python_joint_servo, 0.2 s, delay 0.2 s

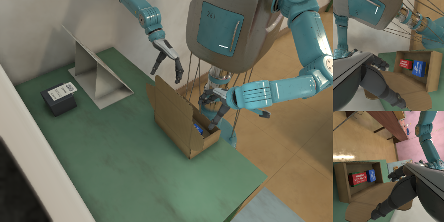R joints 87 38 -95 112 81 -39 -40, 443 -22 246, 45 13 -88, -27 96 0, 94, tips 15 -8 124, 21 101 126, 4 101 126. L joints 62 45 -52 80 109 -86 -112, 496 215 245, 35 -31 -88, 65 76 0, 94, tips 15 7 124, 21 -101 126, 4 -101 126. Torso joints 410. Base. Camera 1000 457 849, -51 -43 -74, -66 75 2
right.servo_j([1.517, 0.659, -1.653, 1.950, 1.416, -0.674, -0.695])
right.gripper.move(0.094)
right.move_thumb(0.015, -0.008, 0.124)
right.move_index(0.021, 0.101, 0.126)
right.move_middle(0.004, 0.101, 0.126)
left.servo_j([1.086, 0.794, -0.905, 1.402, 1.906, -1.497, -1.962])
left.gripper.move(0.094)
left.move_thumb(0.015, 0.007, 0.124)
left.move_index(0.021, -0.101, 0.126)
left.move_middle(0.004, -0.101, 0.126)
torso.move(0.410)
base.move(0.000, 0.000, 0.000)

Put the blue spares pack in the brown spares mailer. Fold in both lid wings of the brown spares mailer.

right.servo_j([1.472, 0.606, -1.637, 1.770, 1.538, -0.662, -0.893])
right.move_thumb(0.015, -0.008, 0.125)
right.move_middle(0.004, 0.102, 0.126)
left.servo_j([1.132, 0.653, -0.931, 1.180, 1.854, -1.513, -2.051])
left.move_thumb(0.015, 0.008, 0.125)
left.move_index(0.021, -0.102, 0.126)
